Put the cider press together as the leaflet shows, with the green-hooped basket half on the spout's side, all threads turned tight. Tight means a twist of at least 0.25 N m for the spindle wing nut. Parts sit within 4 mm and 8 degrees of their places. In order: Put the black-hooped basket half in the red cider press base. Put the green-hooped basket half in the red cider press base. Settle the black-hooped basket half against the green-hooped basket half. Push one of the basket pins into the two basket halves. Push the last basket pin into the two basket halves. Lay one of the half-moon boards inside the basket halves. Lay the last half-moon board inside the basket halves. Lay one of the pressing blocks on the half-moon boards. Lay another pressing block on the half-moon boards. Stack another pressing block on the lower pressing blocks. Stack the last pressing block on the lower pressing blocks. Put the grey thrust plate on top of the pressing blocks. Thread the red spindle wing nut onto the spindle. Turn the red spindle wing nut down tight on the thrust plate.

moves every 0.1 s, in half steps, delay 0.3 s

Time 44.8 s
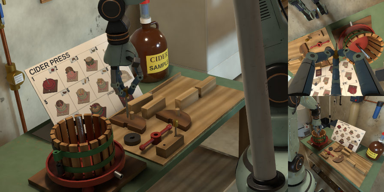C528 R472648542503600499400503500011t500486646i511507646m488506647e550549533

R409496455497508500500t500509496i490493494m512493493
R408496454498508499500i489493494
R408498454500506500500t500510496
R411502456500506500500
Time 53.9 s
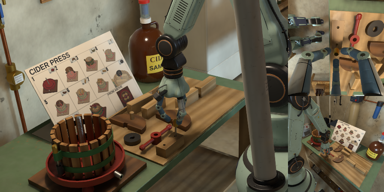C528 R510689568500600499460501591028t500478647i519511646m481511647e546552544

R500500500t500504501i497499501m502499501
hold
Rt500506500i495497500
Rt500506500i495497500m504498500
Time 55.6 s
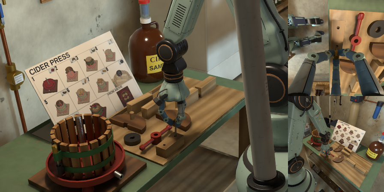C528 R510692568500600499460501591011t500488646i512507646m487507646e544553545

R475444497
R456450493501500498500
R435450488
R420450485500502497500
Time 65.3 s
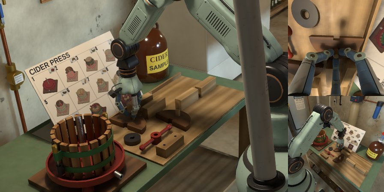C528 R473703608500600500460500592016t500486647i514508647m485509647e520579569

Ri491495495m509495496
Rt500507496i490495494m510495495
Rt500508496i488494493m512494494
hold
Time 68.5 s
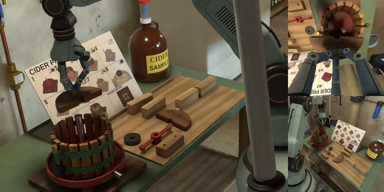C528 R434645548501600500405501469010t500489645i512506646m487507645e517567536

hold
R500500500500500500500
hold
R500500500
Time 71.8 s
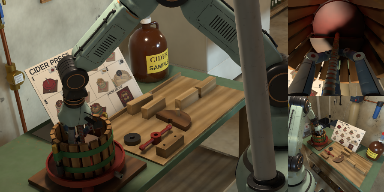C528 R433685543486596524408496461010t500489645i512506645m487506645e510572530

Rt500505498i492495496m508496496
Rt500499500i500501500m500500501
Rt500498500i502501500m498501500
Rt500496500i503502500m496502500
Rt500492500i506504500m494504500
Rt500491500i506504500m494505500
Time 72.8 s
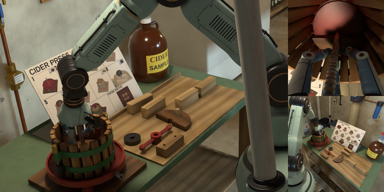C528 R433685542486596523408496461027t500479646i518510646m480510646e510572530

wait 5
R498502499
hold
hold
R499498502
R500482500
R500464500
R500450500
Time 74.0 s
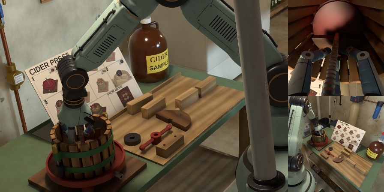C528 R433685542486596523408496461030t500477647i520511647m480511646e510572530

R500444500
R500440500
R502434501
R505420503
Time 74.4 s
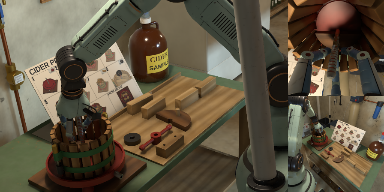C528 R433677542486596523408496461030t500477647i520511647m480511646e513569530

R512410511498498499500t500501500i498499500m501500500
R532420528498496496500t500505498i494497497m505498498
R552444544498494496500t500501500i499500500m501500500
R566482556496494495500t500505498i495497498m505497498
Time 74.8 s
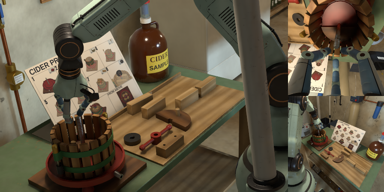C528 R434661543486596523408496461030t500477647i520511647m480511646e519564530

R572516561495494494500t500499501i502501501m498501501
R574536562495492494500t500503499i497498499m503498499
R570542560495492494500t500498501i502501501m499501501
R572546561495492494500
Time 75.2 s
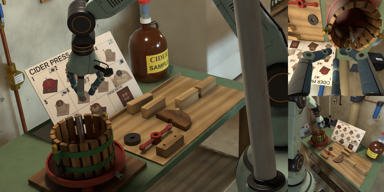C528 R446652553488597520410498457022t500481646i516509646m483510645e531557533

R572546561496492495500
R573544559496494495500
R572544558496494495500
R570546560495492494500
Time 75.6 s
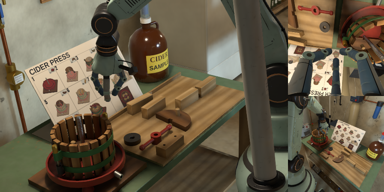C528 R461662566491598515413499452024t500480646i517509646m483510646e538554538

R570546560495492494500
R572546561496492495500
R572546561496492495500
R572546561496494495500
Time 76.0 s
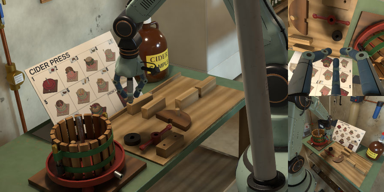C528 R477671578494599510415500447024t500479647i517510646m483510646e541554542

R570546560496494495500
R572544558496492495500
R573544559495492497500
R568544556495492497500
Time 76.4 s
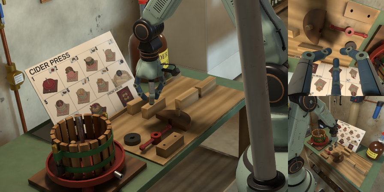C528 R495683593497600505419500442024t500479647i517510646m483510646e541556551

R563542552496494495500
R547530538498496496500
R530520526500496497500
R515510513
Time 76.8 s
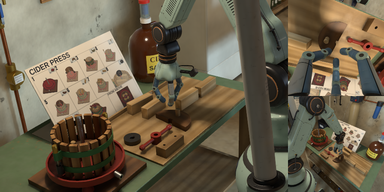C528 R508691603498600501422499437025t500479647i517510646m483510646e541559559

hold
hold
hold
R498518499
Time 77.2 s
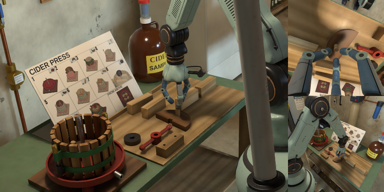C528 R514695608500600500424500436025t500479647i517510646m483510646e542562565

R498536496500502500500t500504500i497499500m502498500
R498540496t500504498i495497498m504497498
R498532499t500503500i498499500m502499500
R500520500t500505498i494496497m506497497
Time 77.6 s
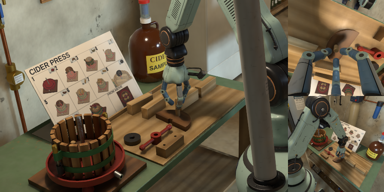C528 R514698608500600500423500436024t500479647i517510646m483510646e541563566

Rt500509496i489494494m511494494
Rt500512495i485491492m515491492
Rt500511495i486492492m514492492
Rt500511495i486492492m514492492
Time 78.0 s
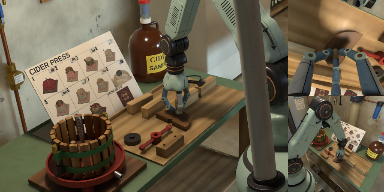C528 R513703608500600500423500436015t500484646i513507645m487508645e538567570

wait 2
Rm514491492
hold
R500498500
hold
R501498498
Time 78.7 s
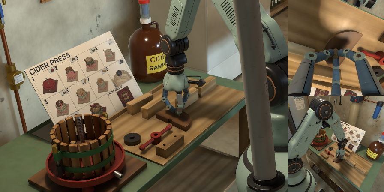C528 R513703608500600500423500436011t500486645i511506644m489507644e538567570

hold
hold
R500480500
R500458497
R498440486500504500500
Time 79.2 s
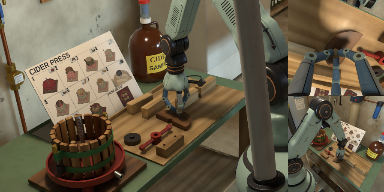C528 R513703607500600500423500436011t500486645i511506644m489507645e538567569

R494430471498510499500
R489432450498518499500
R481436433500524500500
R475442418499530502500
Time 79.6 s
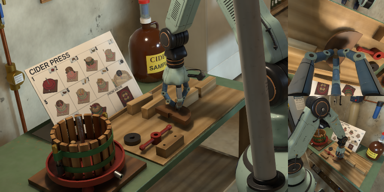C528 R513693605500600500421500438011t500486645i511506644m489507645e543560561

R471450413497534500500
R465456411497536500500
R459458412497536500500
R457460416497536500500
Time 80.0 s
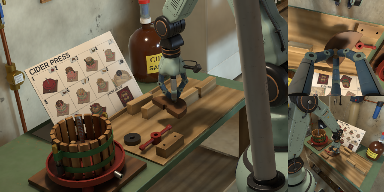C528 R509681593500600501413500452011t500486645i511506644m489507645e548553550

R451458416497536500500
R447460423497536500500
R443460425497536500500
R438460429497538500500
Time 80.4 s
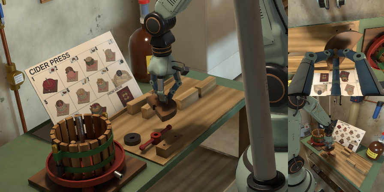C528 R501672574500600501403501477011t500486645i511506644m489507645e553549539

R434460431497538500500
R430460436497536500500
R425460440497536500500t500511494i487493492m513490491
R423460446497536500500
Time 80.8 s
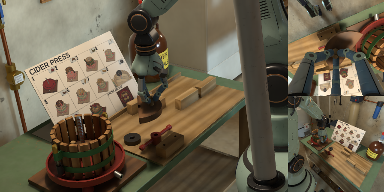C528 R489663558501600501400501504011t500486645i511506644m489507645e554548535

R419460448499536502500
R415462450499536502500
R413468453497536500500
R413478460497534500500
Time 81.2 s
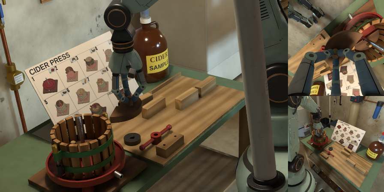C528 R472653544501600500406501534011t500486645i511506644m489506645e546550533

R422490469500530500500
R445506478500520500500
R468520487499512502500
R488516496
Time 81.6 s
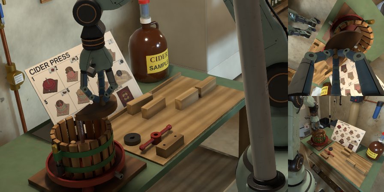C528 R455647535501600500417501555011t500486645i511506644m489506645e536554532

R497504500
hold
hold
R500514500502500501500
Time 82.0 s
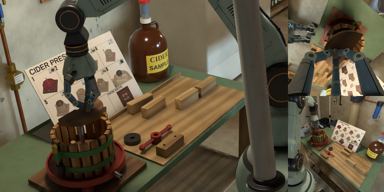C528 R447650532501600500423501564011t500486645i511506644m489506645e528558531

R499530502503502500500
R500544500503502500500
R500554500
R500560500
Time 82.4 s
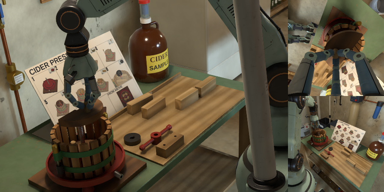C528 R447652532500600500423500564011t500486645i511506644m489506645e527559531

R502560501
R500558500498500499500
R499558502498500496500
R495550504496500488500
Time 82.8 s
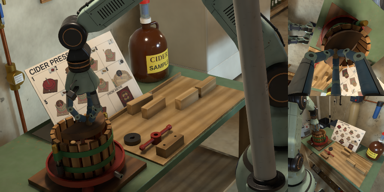C528 R447662532501600501424500565011t500486645i511506644m489506645e524561531

R492542504493500478500
R489538505491500474500
R488538506490500473500
R489532505492500480500
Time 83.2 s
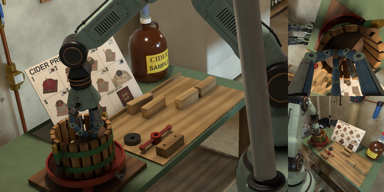C528 R447675532505600500424504565011t500486645i511506644m489506645e517566532

R493524503495500487500
R497516500
R500514500
hold
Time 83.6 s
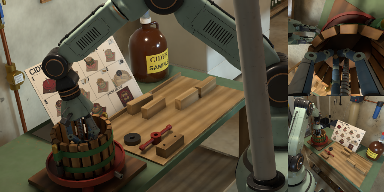C528 R445683533525597493427523564011t500486645i511506644m489506645e503580534

hold
R500502500t500509496i491494495m511493493
Rt500503499i497498498m504497498
Rt500499500i501501500m499500500
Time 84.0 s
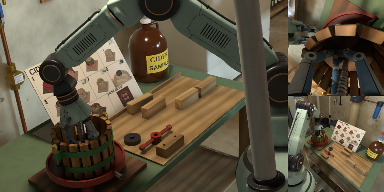C528 R444685533526596492427525564011t500486645i511506644m489506645e503581534

Rt500497500i503502500m497502500
Rt500496500i503502500m496502500
hold
Rt500497500i504503501m496502501
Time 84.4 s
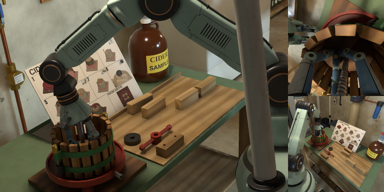C528 R444685533526596492427525564013t500485646i512506645m488507645e503581534

Rt500497500i505503501m496502501
Rt500497501i504503501m497502501
Ri503502501
Rm498501501
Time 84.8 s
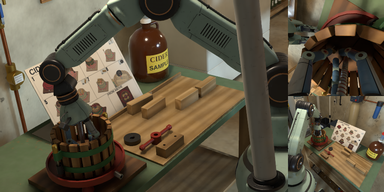C528 R444685533526596492427525564020t500481646i515508645m484509645e503581534

Rm499501501
hold
R500498500
R500482500
R500460500
R500446500
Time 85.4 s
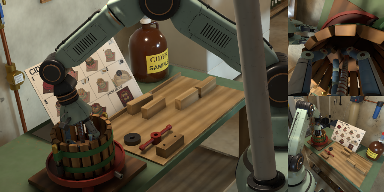C528 R444685533526596492427525564029t500478647i519511646m480511647e503581534

R500440500
R500434500
R502428501
R505416506
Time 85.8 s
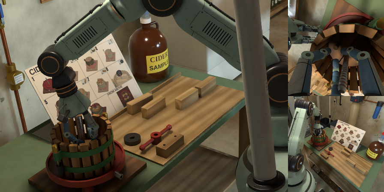C528 R444676533526596492427524564029t500478647i519511646m480511647e506577534

R512404518t500494500i506503500m495503500
R530420541500498500500t500487500i512507500m489507500
R548446561500498503500
R559478576502500504500t500492500
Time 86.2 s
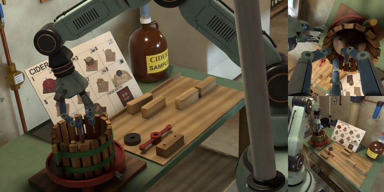C528 R445661534526596492427524564029t500478647i519511646m480511647e510572534

R564506582502500504500
R561526583502498504500
R563532584502498504500m499500500
R563532584502500504500
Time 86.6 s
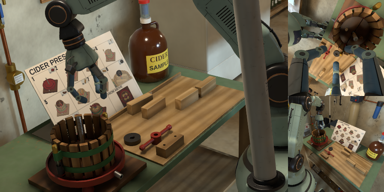C528 R454649546523597493426522564053t500465647i530517646m471517647e521563537

R563532581502500504500
R561532580502498504500
R563532581504498505500
R564534582504500505500
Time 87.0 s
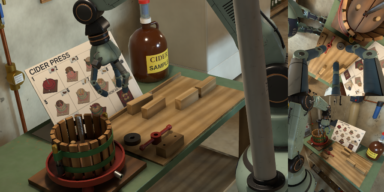C528 R468655564520598494425519563056t500464647i531518646m469518647e530559543

R564534582502500504500
R563532581502498504500
R561532580504498505500
R563534581504500505500
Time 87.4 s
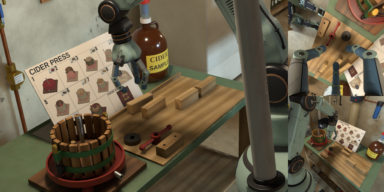C528 R483664584516599495424516563056t500464647i531518646m469518647e537557549

R563534581502500504500
R564534582502498504500
R563532581504498505500
R563532581
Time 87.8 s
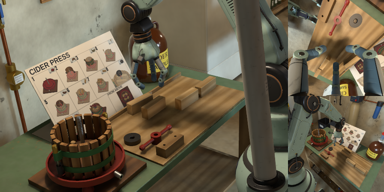C528 R497671601512599495423512562056t500464647i531518646m469518647e540559556

R563532581503500502500
R563534584504500505500
R563534581504500505500
R563534581504500505500
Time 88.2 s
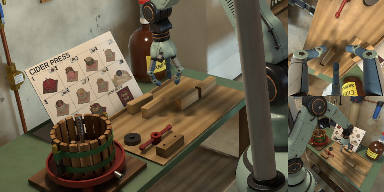C528 R509677617509600496422509562056t500464647i531518646m469518647e542561563

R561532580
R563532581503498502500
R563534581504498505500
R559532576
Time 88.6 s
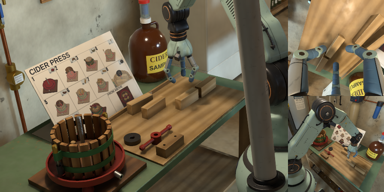C528 R522685635505600497421505562056t500464647i531518646m469518647e545567575

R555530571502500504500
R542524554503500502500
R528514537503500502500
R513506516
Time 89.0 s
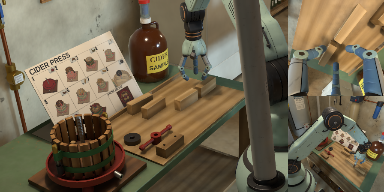C528 R536692652502600498421502561056t500464647i531518646m469518647e551575587

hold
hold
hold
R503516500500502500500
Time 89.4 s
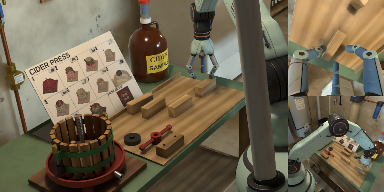C528 R542695661500600499421500561056t500464647i531518646m469518647e554581593

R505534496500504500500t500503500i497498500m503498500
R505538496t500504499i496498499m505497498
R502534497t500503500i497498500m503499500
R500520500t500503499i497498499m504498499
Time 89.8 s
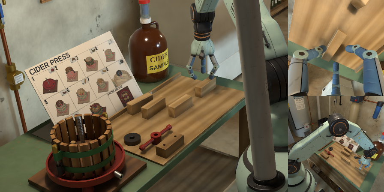C528 R543697661500600500421500561056t500464647i531518646m469518647e554581593

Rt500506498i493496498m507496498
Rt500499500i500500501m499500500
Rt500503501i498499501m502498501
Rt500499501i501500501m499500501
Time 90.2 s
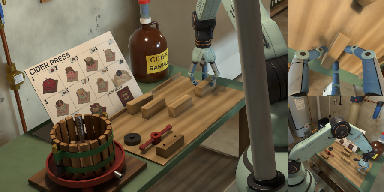C528 R543704660500600500422500562047t500469646i527516646m473516646e554584596

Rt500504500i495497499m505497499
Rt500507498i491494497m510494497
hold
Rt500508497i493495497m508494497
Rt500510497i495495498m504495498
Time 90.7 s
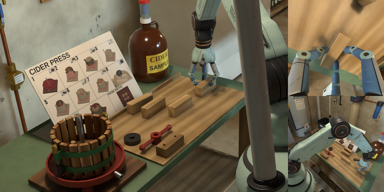C528 R543703660500600500422500562043t500470646i525515646m475515646e554584596

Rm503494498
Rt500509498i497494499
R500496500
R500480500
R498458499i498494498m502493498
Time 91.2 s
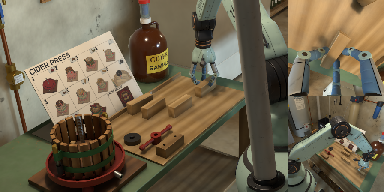C528 R543704660500600500422500562034t500472646i519513645m481513645e554584596

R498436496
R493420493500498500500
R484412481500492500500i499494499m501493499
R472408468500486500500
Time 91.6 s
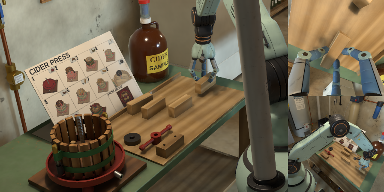C528 R543697660500600500422500562034t500471647i519513645m481512645e554582594

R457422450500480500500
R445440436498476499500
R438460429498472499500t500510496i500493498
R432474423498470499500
